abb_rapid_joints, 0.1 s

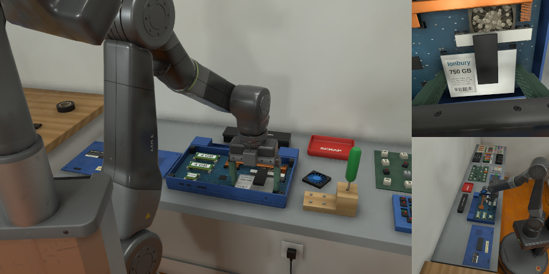R joints 35 23 102 -3 55 -14, 340 -284 855, -1 -4 -100, -33 -94 4, 99. Torso joints 325. Base. Camera -486 -192 1438, 88 3 -47, 0 -100 -5
MoveAbsJ [34.7,22.5,102.1,-2.8,54.7,-13.7], vmax, fine, tool0;
g_MoveTo 99.1;
Set_torso [325.4];
Set_base [0.0,0.0,0.0];

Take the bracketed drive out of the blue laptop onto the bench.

MoveAbsJ [35.8,22.8,100.8,-0.5,56.3,-16.2], vmax, fine, tool0;
g_MoveTo 89.1;
Set_base [0.0,-0.1,0.0];
